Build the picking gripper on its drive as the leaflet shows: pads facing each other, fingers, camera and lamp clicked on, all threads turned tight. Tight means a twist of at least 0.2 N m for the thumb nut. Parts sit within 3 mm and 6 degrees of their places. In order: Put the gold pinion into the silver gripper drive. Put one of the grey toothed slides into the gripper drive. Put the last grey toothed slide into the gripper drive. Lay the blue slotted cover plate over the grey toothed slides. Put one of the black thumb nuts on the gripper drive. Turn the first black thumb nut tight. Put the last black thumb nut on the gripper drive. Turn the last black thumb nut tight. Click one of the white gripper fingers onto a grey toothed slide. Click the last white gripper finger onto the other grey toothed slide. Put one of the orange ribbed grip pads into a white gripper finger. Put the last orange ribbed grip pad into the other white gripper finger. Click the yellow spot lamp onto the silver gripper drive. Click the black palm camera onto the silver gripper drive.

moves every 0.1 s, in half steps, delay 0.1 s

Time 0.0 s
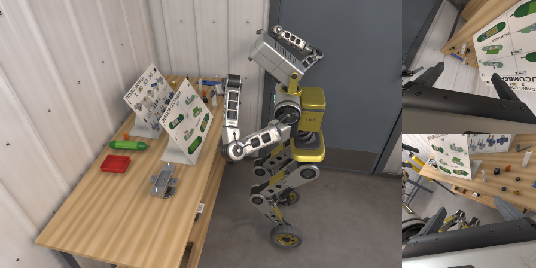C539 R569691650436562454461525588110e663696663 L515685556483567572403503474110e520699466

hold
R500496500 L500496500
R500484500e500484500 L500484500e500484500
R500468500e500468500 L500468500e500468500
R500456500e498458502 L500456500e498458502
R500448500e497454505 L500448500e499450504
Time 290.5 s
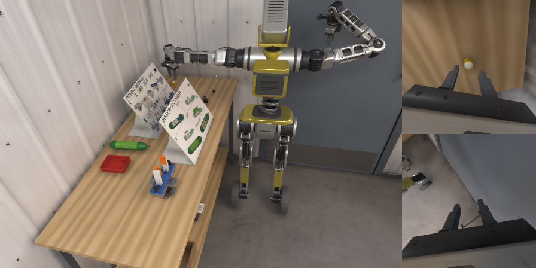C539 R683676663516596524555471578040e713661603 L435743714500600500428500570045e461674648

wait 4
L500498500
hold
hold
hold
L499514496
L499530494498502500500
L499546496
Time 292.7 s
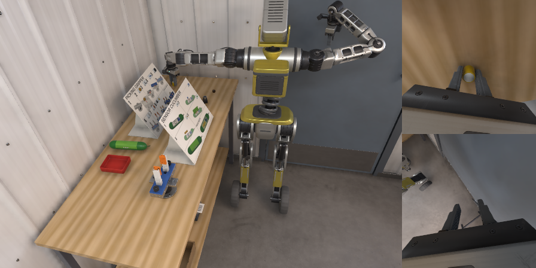C539 R683676663516596524555471578040e713661603 L434756713500600499429500570025e462678651

L500500500500500500490
L500500500500500500490
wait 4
L500486500
L500470500502502502500
L500444500505512503500
L502424502505524505500
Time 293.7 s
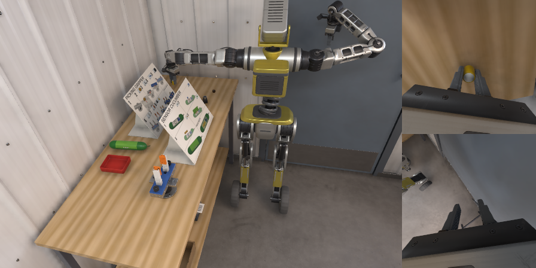C539 R683676663516596524555471578040e713661603 L434750713499600501432498573025e461675648

L505412503508530509500
L509408502508532511500
L514408499508532511500
L520408500508532511500
L526410499506532511500e494484471
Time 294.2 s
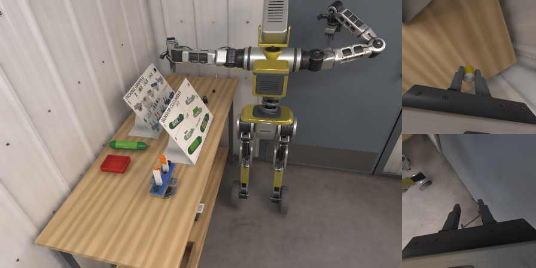C539 R683676663516596524555471578040e713661603 L437727713491599510455487588025e458667639

L533414500506532511500
L538418498505532513500
L546422497505530513500
L553428498505528513500
L550440496502526512500
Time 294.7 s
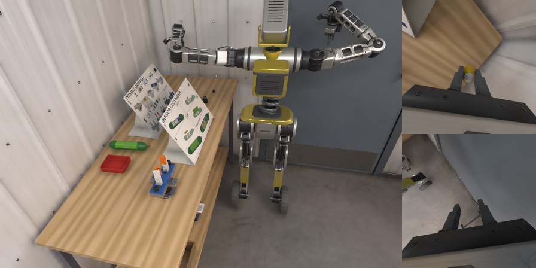C539 R683676663516596524555471578040e713661603 L449702712482596520488477597025e457662631

L540458498502520508500
L526476499501512506500
L512490500500506502500
L504498501500502500500
hold
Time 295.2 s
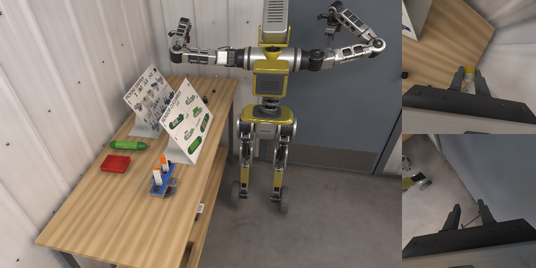C539 R683676663516596524555471578040e713661603 L456695712480595523500476597025e457662630

hold
B499500500
B495500500
B486500500
B476500500
B467500500
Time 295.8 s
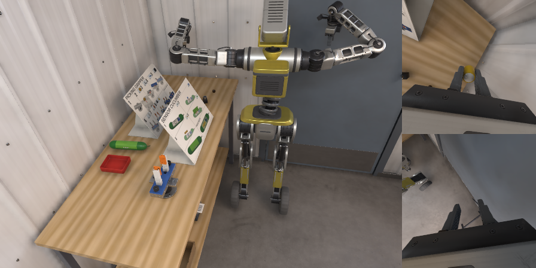C539 R682676660516596524555471578040e712661597 L455696709480595523500477597025e456662625

B459500500
B451500500
B445500500
B440500499
B436500499
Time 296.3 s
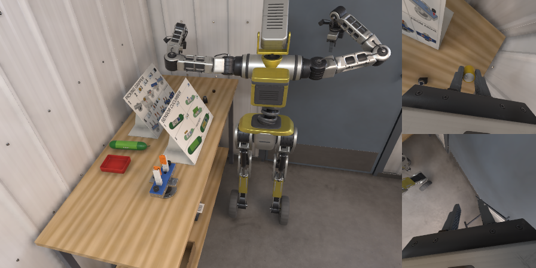C539 R676676634516596524555471578040e706661570 L449695683480595523500476597025e450662598

B434500500
B433500500
B434500500
B436500500
B439500500
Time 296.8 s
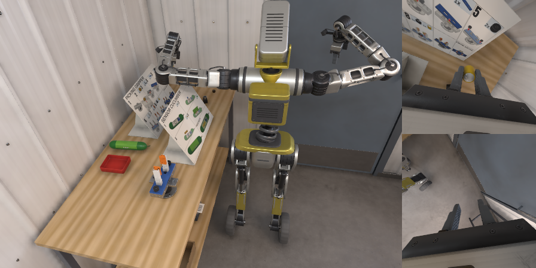C539 R668676601516596524555471578040e699661541 L442695650480595523500476597025e443662569

B443500499
B449500499
B457500500
B465500500
B474500500
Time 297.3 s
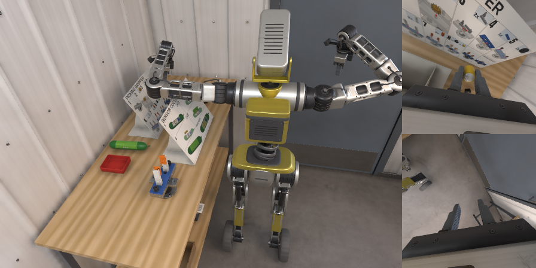C539 R662676571516596524555471578040e692661511 L435695621480595524500476597025e436662540

B483500500
B492500500
B498500503
B501500510
B501500519
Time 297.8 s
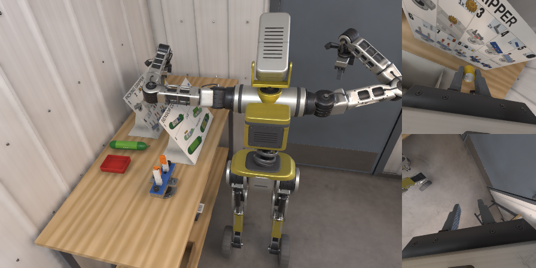C539 R660676564516596524555471578040e690661503 L433695613480595523500476597025e434662531

B500500528
R498500500 L498500498 B499500536
L497500496 B499500543
B499500550
B500500557
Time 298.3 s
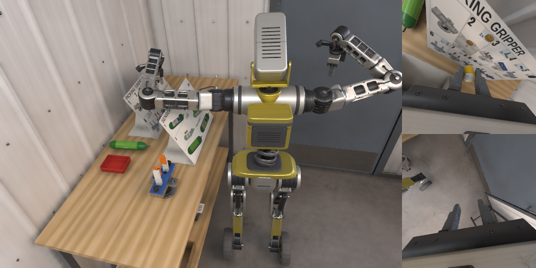C539 R650676577513596526544471585040e688661524 L418695594477595520487476596025e431662511

B500500562
R500500502 L498500500 B500500567
B500500572
B500500576
R498500500 B500500578
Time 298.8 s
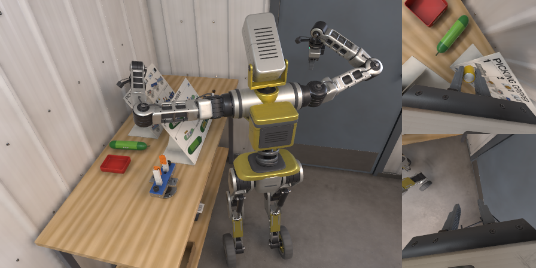C539 R630676596506596528524471593040e680661550 L400695560473595515465476591025e432662484

L500500498 B500500579
B500500580
B500500580
B500500579
B500500577
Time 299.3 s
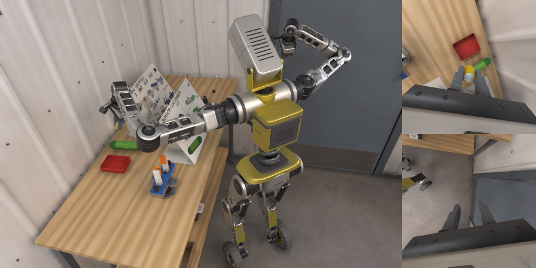C539 R594676613497596529491471595040e654661591 L390695503470595505437476574025e446662439

B500500574
B500500570
B500500566
B500500561
L500500503 B500500554
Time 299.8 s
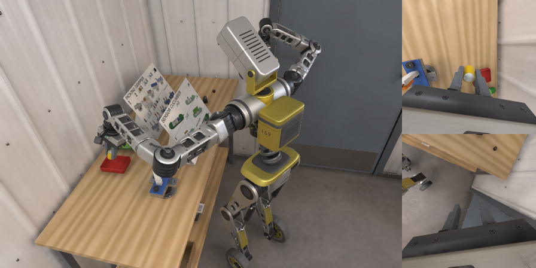C539 R564676618490596527468471590040e632661609 L394695461469595497421476556025e462662415

B500500547
R501500501 B500500540
B500500533
R503500500 B500500525
L498500501 B500500516
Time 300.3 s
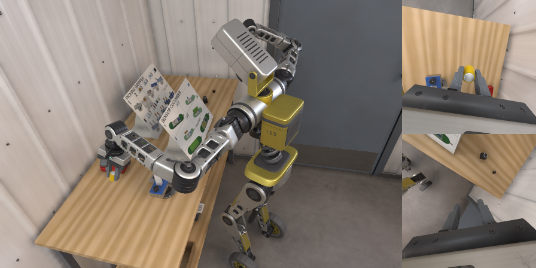C539 R544676618485596525453471583040e612661620 L403695433470595492412476541025e478662400

R503500500 L498498504 B500500508
hold
L500500500
hold
hold
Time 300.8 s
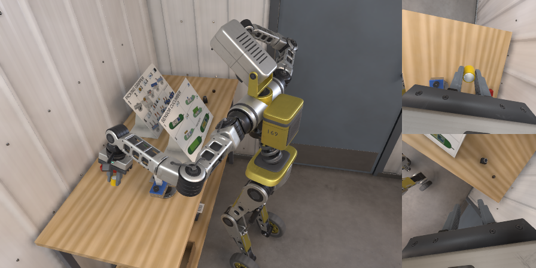C539 R541676617484596524450471582040e608661621 L405695428471595491411476538025e481662398

L500496500499504498500
L502490503498510497500
L509492513497520495500
L513498522494528495500
L515508526492532496500
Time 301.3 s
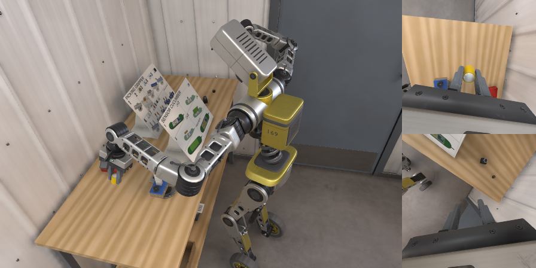C539 R541676617484596524450471582040e608661621 L407694431473596492417480551025e480662398

L515518529492532496500
L514524527492534498500
L514526527491534501500
L514526527492534503500
L512526528492534503500
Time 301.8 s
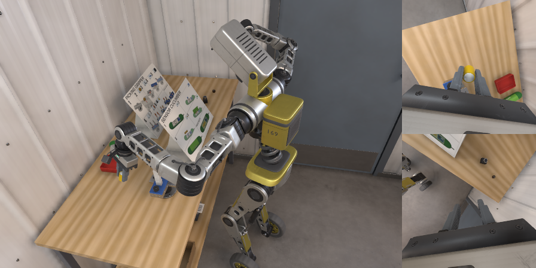C539 R541676617484596524450471582040e608661621 L411700438471595492435486575025e481662397

L511528529491534501500
L512528531491534501500
L512528535492534498500
L512528538494534495500
L511530541493534490500
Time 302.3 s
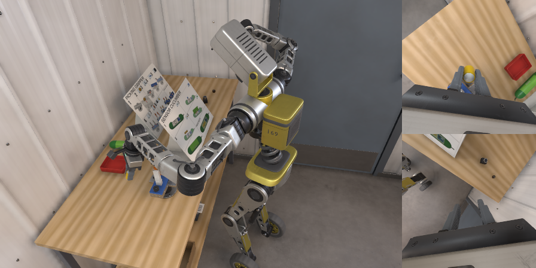C539 R541676617484596524450471582040e608661621 L414708448469595495466493594025e480662398

L511530544494532487500
L509528545496532483500
L508526546497530482500
L510526549496528481500
L517528552496530481500
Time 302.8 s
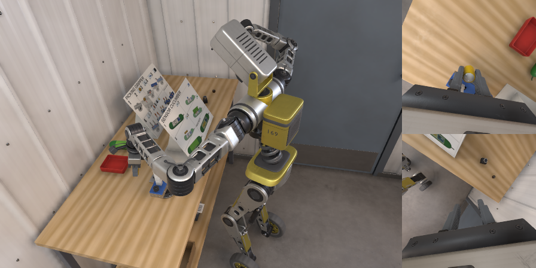C539 R541676617484596524450471582040e608661621 L417715459481598498492500600025e472667402

L529528553499530481500
L543526548499530481500
L550534533499530484500
L548546520499526488500
L531542510501516494500
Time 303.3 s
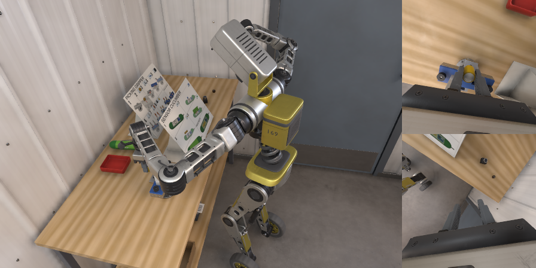C539 R541676617484596524450471582040e608661621 L428726471498600499524501597025e465674409

L511532502501506497500
L500518500
L497506499
hold
L500500500
hold
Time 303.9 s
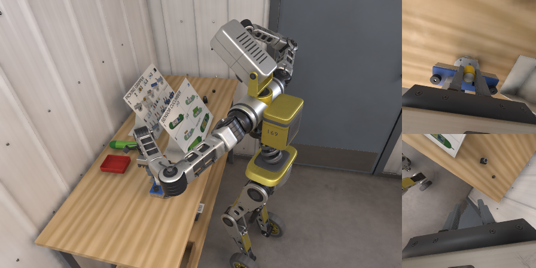C539 R541676617484596524450471582040e608661621 L429730472500600500526500597025e465675409

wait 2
L500514500
L498526501
L498524501
L500514500
L500512500
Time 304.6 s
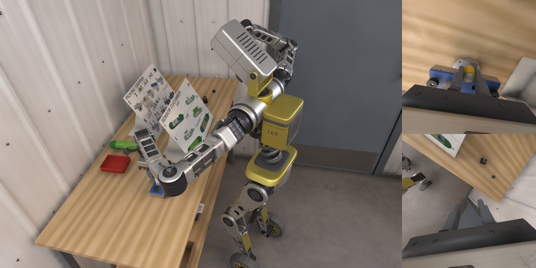C539 R541676617484596524450471582040e608661621 L429734472500600499526501597025e465676409

L500512500
L500508500
hold
hold
L502510499
L502518499
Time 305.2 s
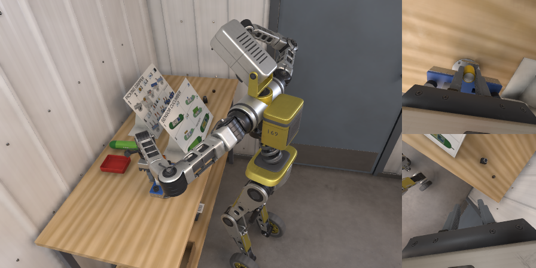C539 R541676617484596524450471582040e608661621 L429736472499600500526500597025e465676409

L502524499
L502526499
L502528499
L502524499
L502526499
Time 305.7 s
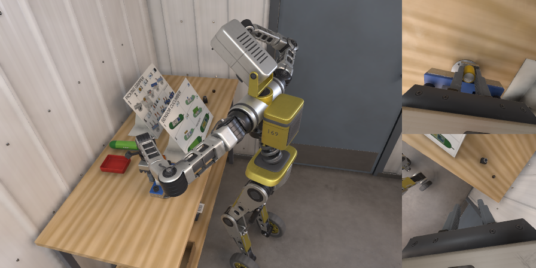C539 R541676617484596524450471582040e608661621 L429739472499600500526500597025e464677409

L502524499
L502520499
L502514499
L502508499
L502504499
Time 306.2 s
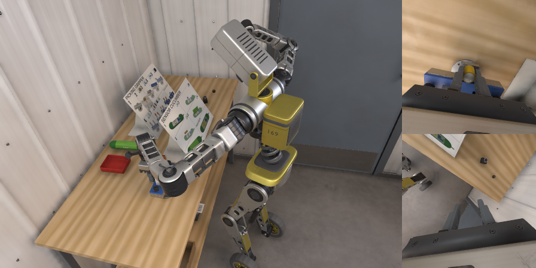C539 R541676617484596524450471582040e608661621 L429739472499600500526500597025e464677409

hold
hold
L502500499
L502496499
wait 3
L502496499500500500513
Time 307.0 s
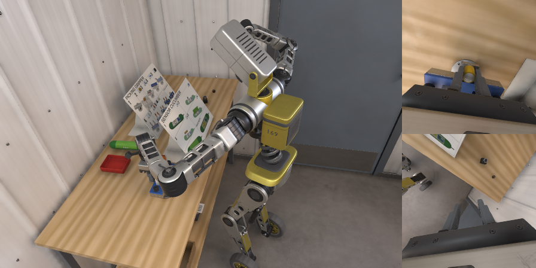C539 R540676617484596524450471582040e608661621 L429739472499600500526500597025e465677409

hold
hold
hold
hold
hold
R492510506498502501517 L500484500
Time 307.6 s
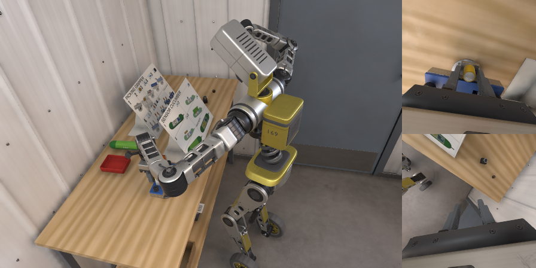C539 R541676617484596524450471582040e608661621 L429738472499600500526500597038e465676409

R479524515495506503500 L500466500
R461542527493510507500 L498446501499500503500
R446558538491514508500 L497430502500498507500
R438568543492516510500 L493412500503496515500
R434572546492516510500 L487400499504494519500
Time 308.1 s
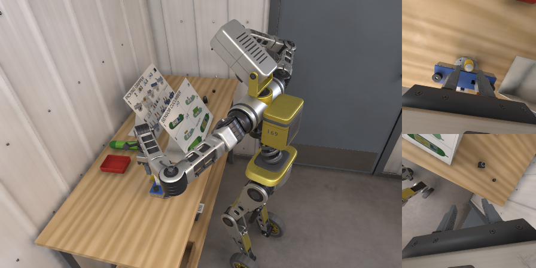C539 R529688625481596520461474588057e605664623 L428722472493600501525501597038e466673408

R436574545494518509500 L483394500503492522500
R434574546494518509500 L477396502503492522500
R434574546492518510500 L470402502503492522500
R434576546491518511500 L466410500502494520500e478500518
R435576543488516511500 L470434499503496515500e481498515
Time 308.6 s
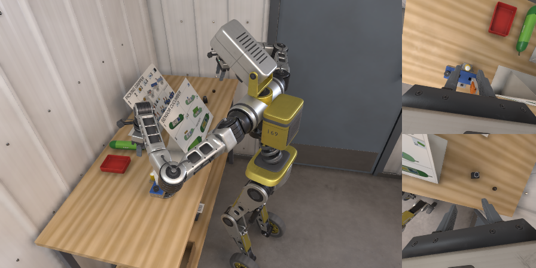C539 R513707636477596516477478595057e598668625 L422696472474597503518502598038e464672409

R436576542485516510500 L477462499501498509500e486500515
R436578542484516511500e452522504 L487484499e490500507
R437580539481516511500
R445580533481516511500
R455576526482514510500
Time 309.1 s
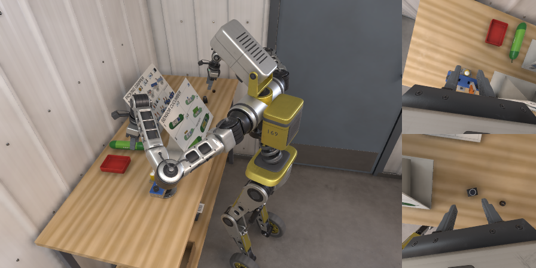C539 R496729648470595505493493600057e584675626 L418688471468595503517502599038e461671412

R473558517489508508500
R489538505496504505500
R498518501
R500508500
hold
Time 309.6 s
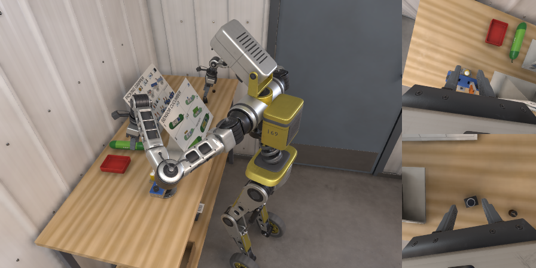C539 R491741651466594500499500600057e577681626 L419688471468595503517502599038e461671412

hold
hold
R497506502498498501500
R495514503498492501500
R495530503500488500500
R495544503500488500500
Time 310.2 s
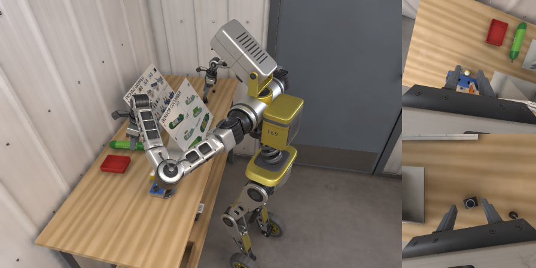C539 R490743651465594498495500600057e575683625 L419688471468595503517502599038e461671412

R497552502
R498550501
R502540499
R502526499
R500512500
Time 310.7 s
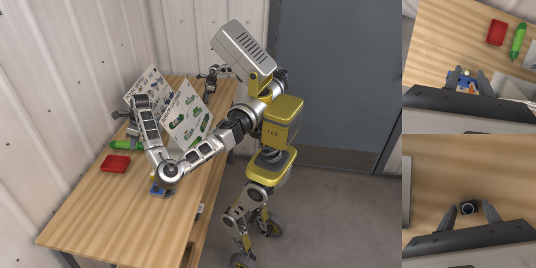C539 R490756651466594496491500600057e573688624 L419688472468595503517502599038e461671412

hold
R500502500
hold
R500500500500500500460
R500498500500500500460
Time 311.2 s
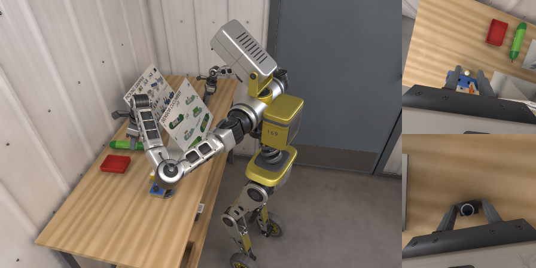C539 R490757651465594497491500600057e573688624 L419688471468595503517502599038e461672412

R500498500500500500462
R500500500
hold
hold
R500484500
R502466496499502498500
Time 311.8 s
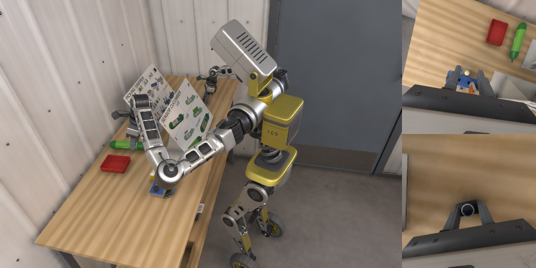C539 R490756651466594497491500600037e573688624 L419688472468595503517502599038e461672412

R507444478501510497500
R514430456503516498500
R524428440507520495500
R529436426508522494500
R529442419510524493500
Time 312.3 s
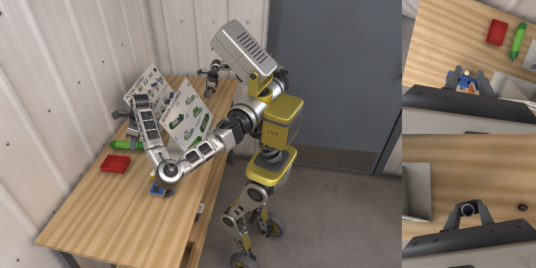C539 R495738638468595506506496600037e583679626 L419688471468595503517502599038e461672412

R528446415509524496500
R529450412506522498500
R528452410502522499500e501476502
R520454406497522499500
R511458400491520501500
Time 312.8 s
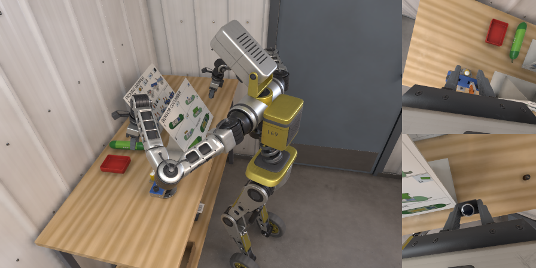C539 R502725617472594517526490596037e587674626 L419689471468595503517502599038e461672413

R503462396485518503500
R495466394482518505500
R486470393480518506500
R477474394482518505500
R470478397485520503500
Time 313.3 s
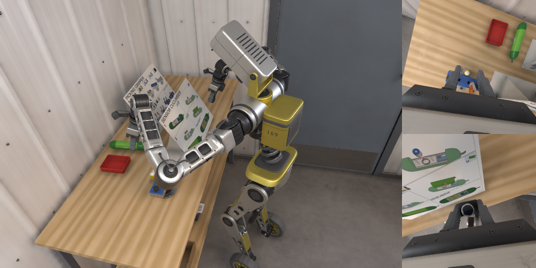C539 R500715588470595509543505590037e576672626 L419688472468595503517502599038e461672413

R465480397487520502500
R460484404490520502500
R460490414493518500500e406482463
R469494438497514499500e428488467
R480496460498508501500e457494476 L500500500e502498499
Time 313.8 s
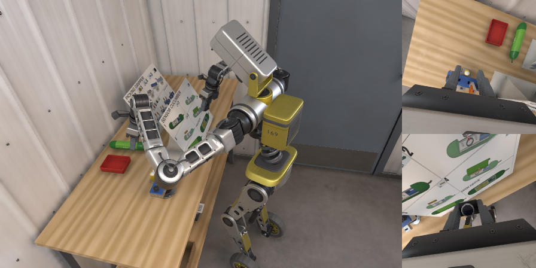C539 R490711562470595505558514580037e550669619 L418688472468595503517502599038e461672413

R492500481
hold
hold
hold
R500500500
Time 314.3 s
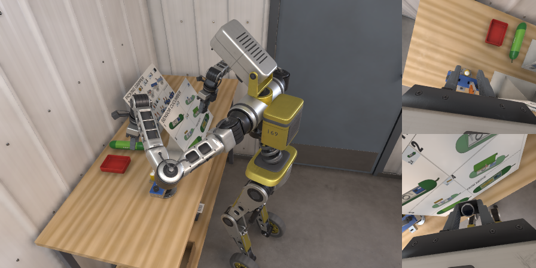C539 R489711558470595505560515579037e544668616 L418688472468595503517502599038e461672412

B500500506
B500500517
B500500529
L501500497 B500500539
R499500498 L501500497 B500500549
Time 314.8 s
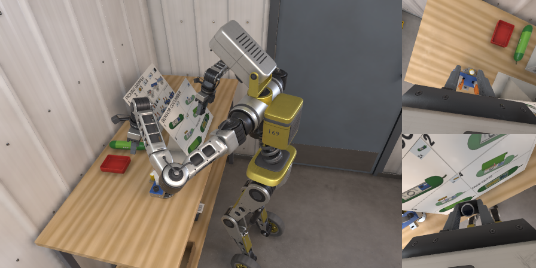C539 R485711554470595503555515582037e538668615 L421688463468595501510502599038e466672408

L501500497501498502500 B500500558
B500500565
L499500498500500500500 B500500570
R500498500 L500500500 B500500573
B500500575
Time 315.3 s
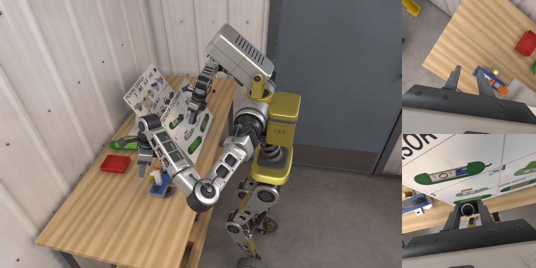C539 R473711531470595495531514594037e506668604 L436688426469595492483502598038e496671385

B500500576
B500500574
B500500570
R500500500 B500500564
B500500557
